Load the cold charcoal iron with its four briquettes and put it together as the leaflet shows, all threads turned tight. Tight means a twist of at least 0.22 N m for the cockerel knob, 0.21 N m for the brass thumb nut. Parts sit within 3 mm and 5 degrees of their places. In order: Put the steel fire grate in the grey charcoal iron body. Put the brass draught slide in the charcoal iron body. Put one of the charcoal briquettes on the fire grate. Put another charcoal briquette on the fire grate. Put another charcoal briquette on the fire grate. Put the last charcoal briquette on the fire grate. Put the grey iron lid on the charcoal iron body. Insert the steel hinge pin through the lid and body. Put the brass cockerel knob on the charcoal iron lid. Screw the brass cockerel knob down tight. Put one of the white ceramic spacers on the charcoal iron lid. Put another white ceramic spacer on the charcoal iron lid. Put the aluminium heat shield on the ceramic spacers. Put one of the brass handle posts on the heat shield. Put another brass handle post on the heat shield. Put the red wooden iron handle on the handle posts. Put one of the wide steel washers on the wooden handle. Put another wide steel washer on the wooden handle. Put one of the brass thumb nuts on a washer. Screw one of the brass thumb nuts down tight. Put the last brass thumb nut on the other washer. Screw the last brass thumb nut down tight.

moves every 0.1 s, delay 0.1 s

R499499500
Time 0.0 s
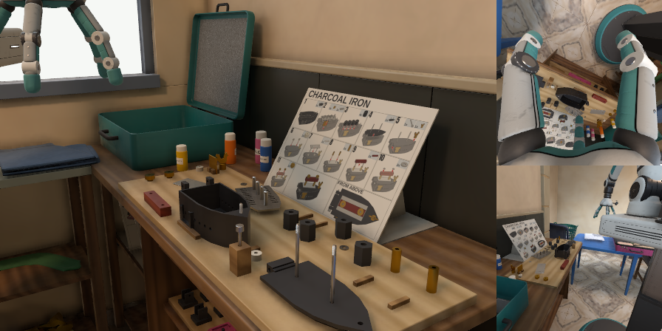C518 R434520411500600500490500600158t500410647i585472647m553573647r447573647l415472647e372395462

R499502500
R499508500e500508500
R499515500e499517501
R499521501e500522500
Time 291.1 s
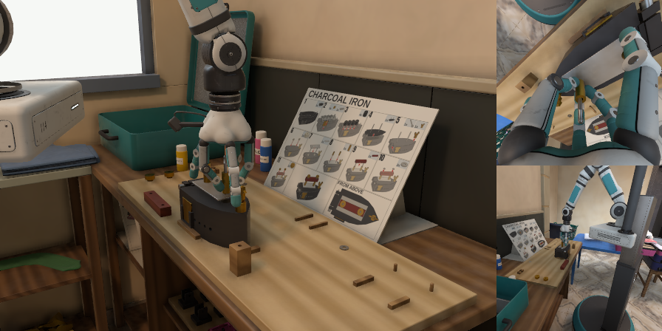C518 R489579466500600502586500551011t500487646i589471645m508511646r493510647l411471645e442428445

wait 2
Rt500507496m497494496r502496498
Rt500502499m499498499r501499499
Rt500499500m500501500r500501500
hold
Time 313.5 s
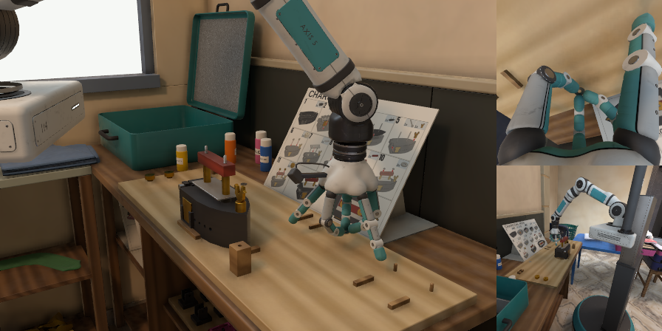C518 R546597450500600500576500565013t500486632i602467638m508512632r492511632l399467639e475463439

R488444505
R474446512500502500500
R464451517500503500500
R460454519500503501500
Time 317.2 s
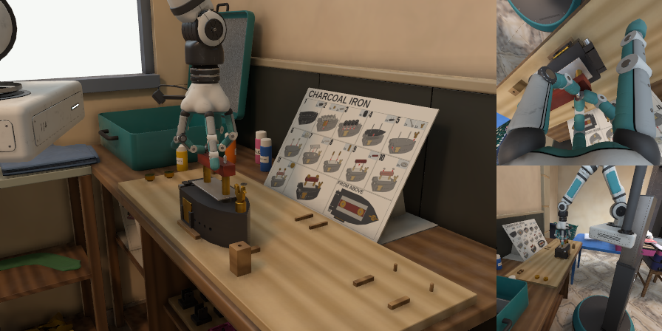C518 R479569485499600500586501551008t500488631i597468642m507510631r493510631l399467639e430424450

Rr501498499
R499499499m499498499
hold
Rt500501500
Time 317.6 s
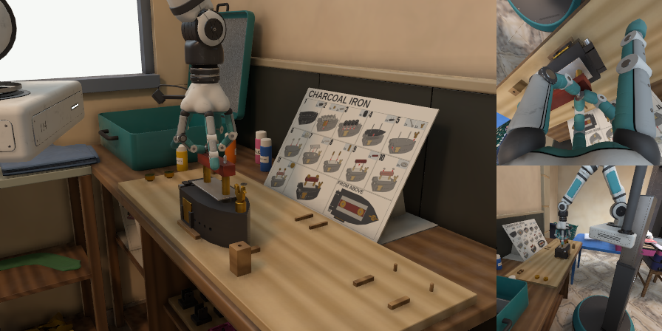C518 R479569485499600500586501551008t500488631i597468642m507509631r493510632l399467639e430424450

hold
hold
Rr501498499
Rt500501499
Rm498498499
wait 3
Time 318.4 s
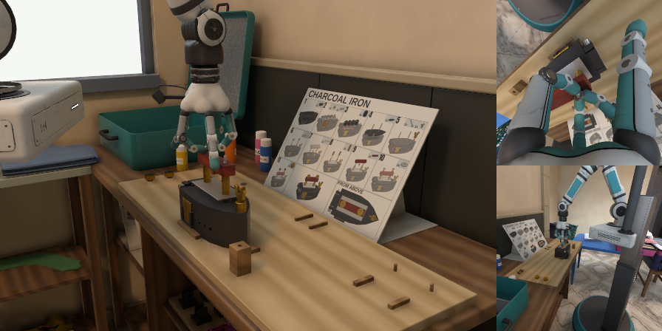C518 R479569485499600500586501551007t500489631i597468642m507509632r493510632l399467639e430424450

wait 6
Rt500501500
hold
Rr502498498
Rr502497498
hold
Rt500502499
hold
hold
Rt500501499m498498498
hold
hold
hold
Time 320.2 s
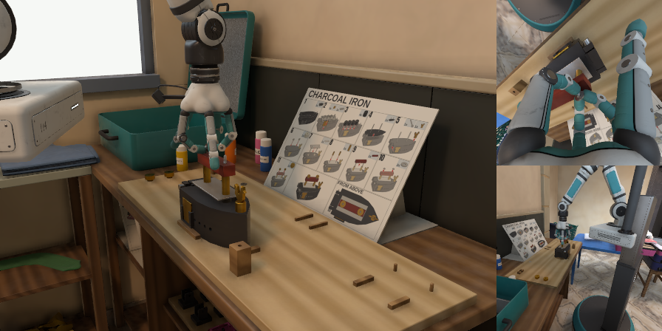C518 R479569485499600500586501551007t500489631i597468642m507509631r493510632l399467639e430424450

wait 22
Rt500503498m497497497r503497497
R499498499i503499498r503496497l501500500
R499497499l501500501
Rt500503498i502499498
R499497498l503501502
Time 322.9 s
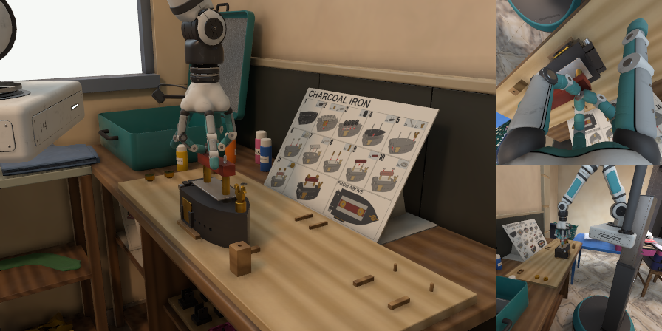C518 R479568486499600500586501551006t500489631i599468641m507509631r494509632l400467639e430424450

R499497498l502501502
R499497499m497497498
R499497499
R499497499r503497498l499500499
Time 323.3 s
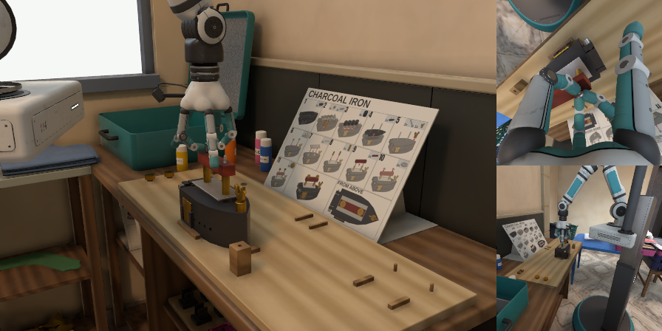C518 R479568485499600500586501551006t500489631i595469643m506509631r493509632l403468642e429423450

R499497499t500504497m498497498r503496497
hold
R499497499
hold
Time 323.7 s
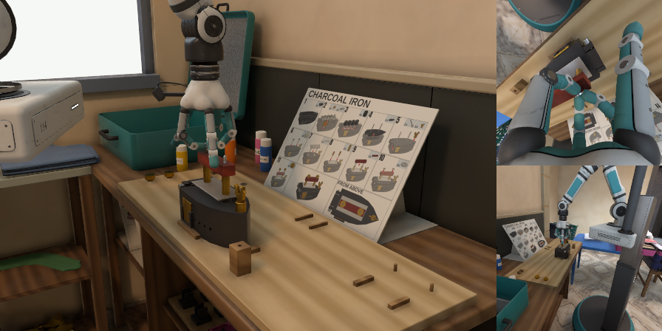C518 R479567485499600500586501551006t500490631i595469643m507509632r493509632l405469643e429423449

R499497499r503496497
hold
R499497499
hold
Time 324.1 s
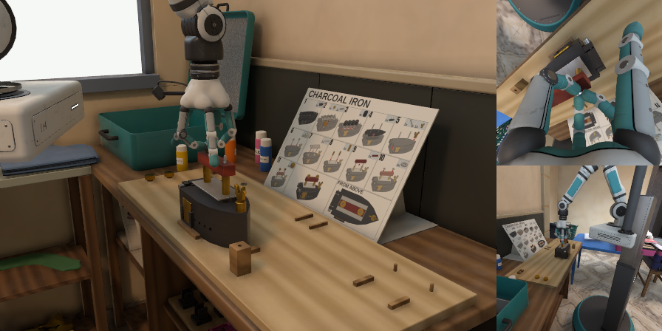C518 R479567485499600500586501551005t500490631i595469643m507509632r493509632l405469643e429423449

hold
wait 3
R499498498
hold
R499498499
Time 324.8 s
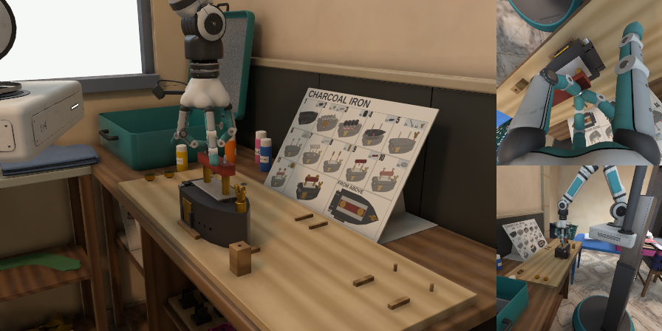C518 R479566485499600500586501551005t500490631i595469643m507509632r493509632l405469643e428423449

R499498499
hold
R499497499
hold
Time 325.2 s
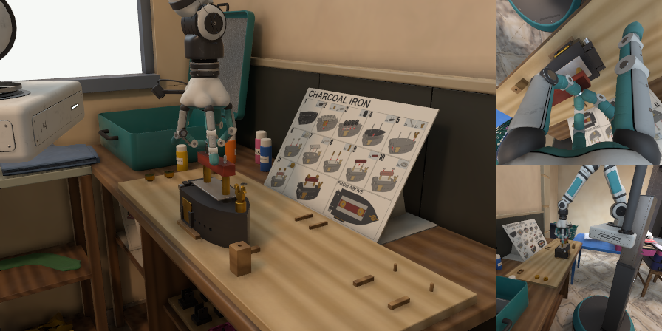C518 R479566485499600500586501551005t500490631i595469643m507508632r494509632l405469643e428423449

hold
R499498499
hold
R499498498m497498498
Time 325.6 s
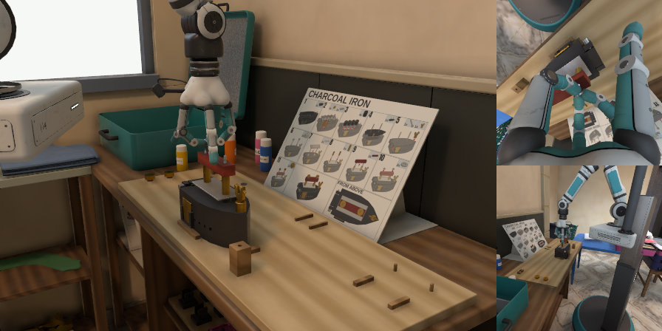C518 R479565486499600500586501551003t500492630i595469643m507507631r494508632l405469643e428423449

R499498498t500502499
hold
R499498499m497498498
R499497499
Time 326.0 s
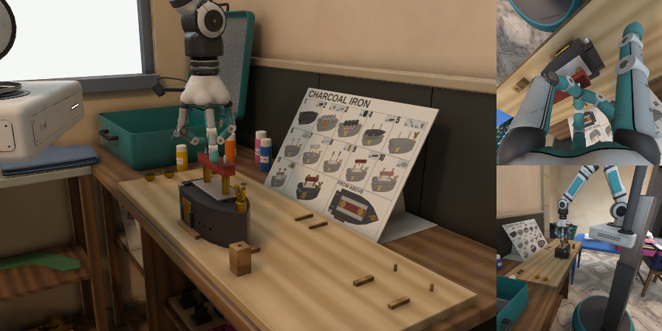C518 R479565485499600500586501551002t500492630i595469643m506507631r494507631l405469643e427422448

R499496499
R499496499
R499496499
hold
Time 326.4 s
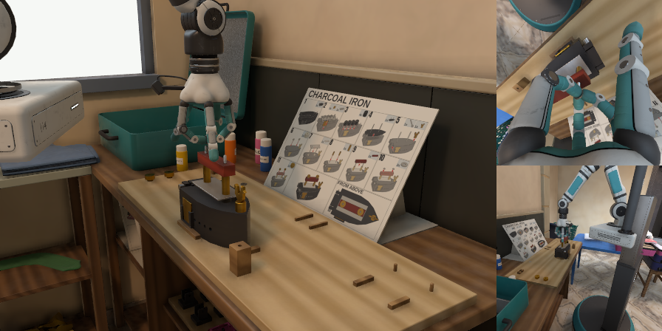C518 R479564485499600500586501551002t500492630i595469643m506507631r494507631l405469643e427422448

hold
hold
R500491499
R503483501
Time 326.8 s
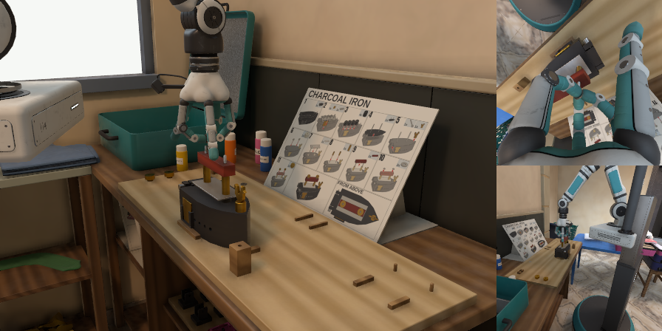C518 R479563485499600500586501551002t500492630i595469643m506507631r494507631l405469643e426422448

R516480512
R532483525
R543491533
R547500535
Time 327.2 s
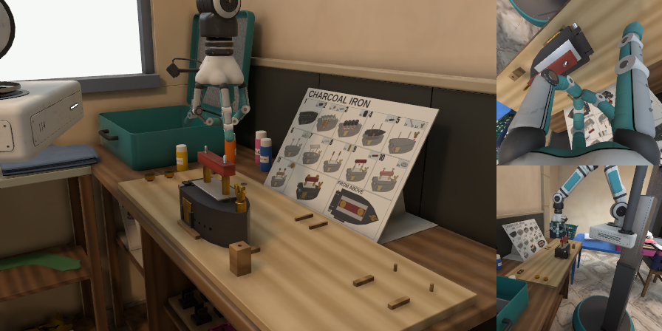C518 R491555495499600500586501551002t500492630i595469643m506507631r494507631l405469643e431424451

R545512533
R539525528501500499500
R526542519
R513554510
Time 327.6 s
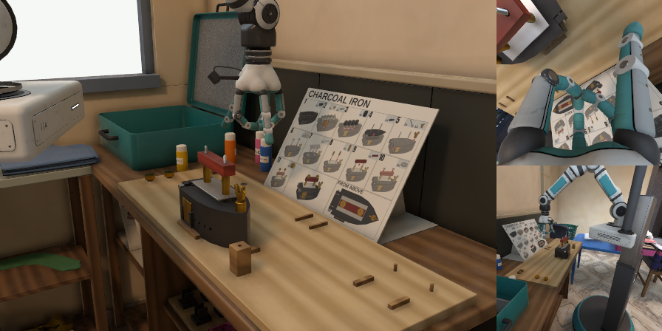C518 R508567508499600499586502551002t500492630i595469643m506507631r494507631l405469643e446438462

R505560504501500498500
R502561501
R500559499
R499553498
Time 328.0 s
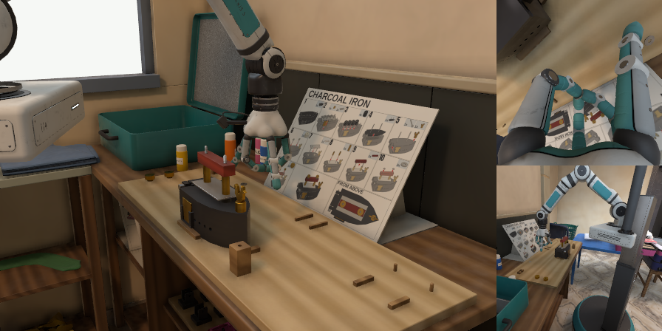C518 R510594509499600500586501551002t500492630i595469643m506507631r494507631l405469643e457454470

R498539498
R498524498
R499513499
R499508499
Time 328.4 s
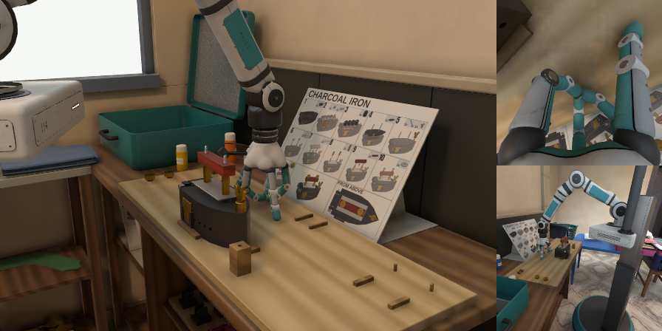C518 R510605509500600500586500551002t500492630i596468643m506507631r494507631l404469642e460461473

hold
hold
R498505498i504500498m498498499l496499498
R499504499t500501500i501500500m499499500r501499500l499500500
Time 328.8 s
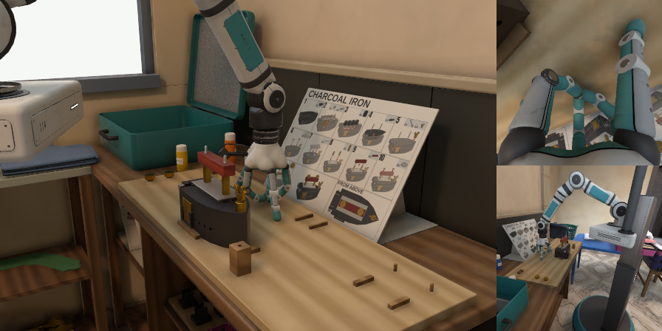C518 R511606510499600500586501551002t500492630i597467641m506507631r494507631l402467641e461462473

Rt500499500i499500500m500501500r500501500l501500501
Ri499501501r500501500l504502503
Rt500499499m501501499r499501499l501501501
Rt500499500
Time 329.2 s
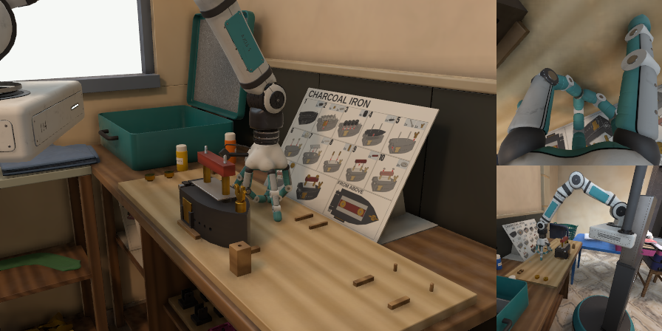C518 R511606510499600500586501551004t500491630i600466640m507508631r493508632l400466639e461463473

Rt500498501i499501501m501502500r499502500
hold
Rt500499500i498502501l502502502
Ri498502502
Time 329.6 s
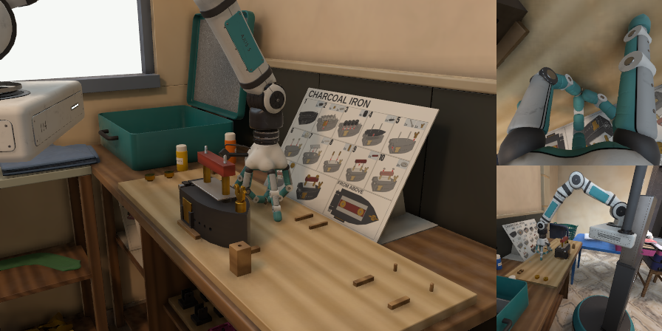C518 R511606510500600500586500551008t500489630i600466639m508509631r492510632l399466639e461462473

Ri500501500
Ri502500499l503502502
R498502498t500498500i501501500m501501500r499501500
R497502498t500494501m503504500r497504500l499501499
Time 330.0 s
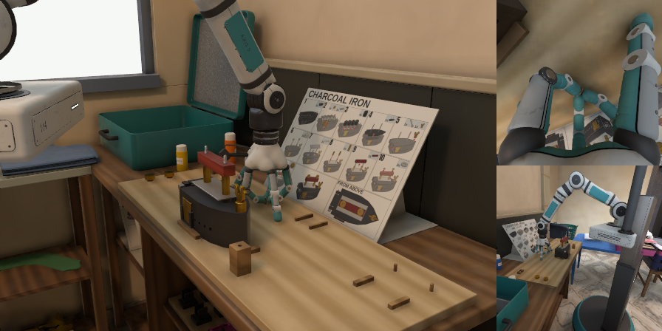C518 R511606510500600500586500551008t500489630i602465638m508510631r492510632l399466639e461463473

R496501497t500490502i504500497m505508501r495508501l494500496
R495500496t500490502i504500497m505508501r495508501l492499494
R495500496l491498493
R496499497i508498493l494498495
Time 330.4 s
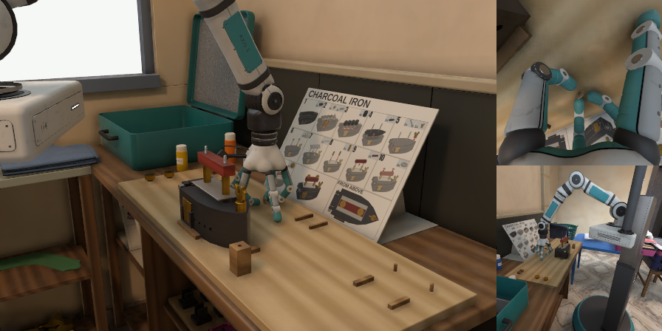C518 R510607509500600500586500551029t500478632i606466635m513518632r487518632l392466634e461462473

R497499498i508498493m500501501l496498496
Ri506498495l497498497
Ri502499498
Ri500499500
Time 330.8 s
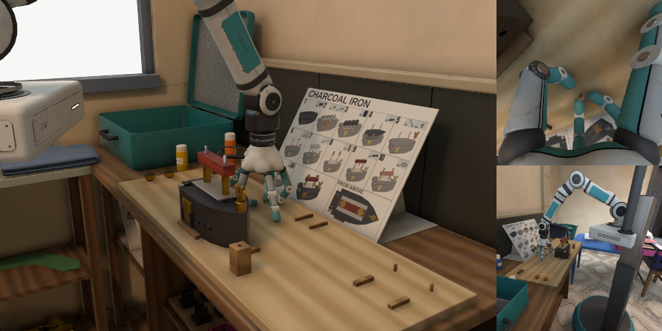C518 R509607509500600500586500551031t500477632i613463629m514519633r486519633l387463629e460461473

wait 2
R502498501
R506498503
R508498504
R509498504
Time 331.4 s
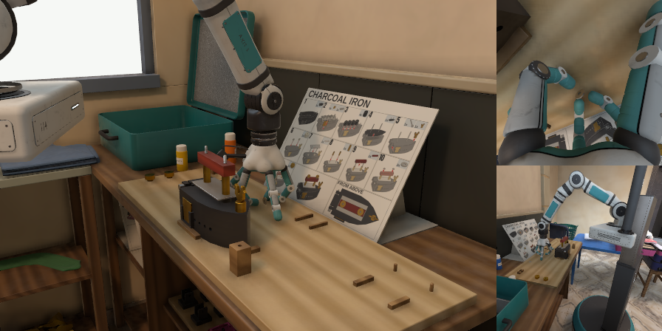C518 R511607510500600500586500551031t500477632i613463629m514519633r486519633l387463629e461463473

R506499503
R504499502
R503498502
R503498501
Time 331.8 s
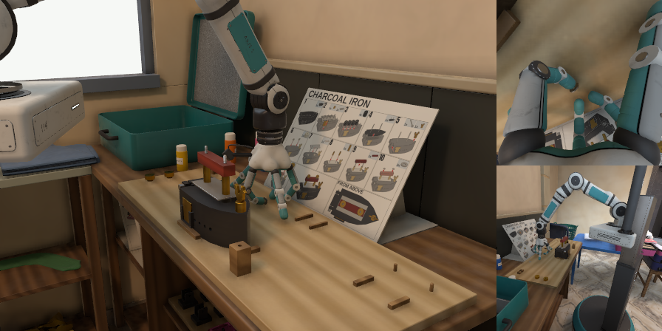C518 R514606511500600500586500551031t500477632i613463629m514519633r486519633l387463629e462464473

hold
R500499499
hold
hold
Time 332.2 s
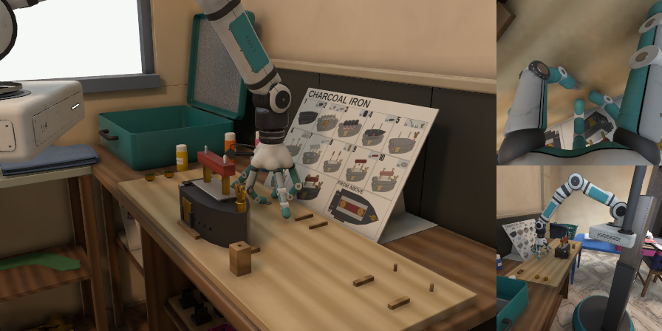C518 R515606512500600500586500551031t500477632i613463629m514519633r486519633l387463629e462464473

R496499497
R494499496
R495501497
R498503498
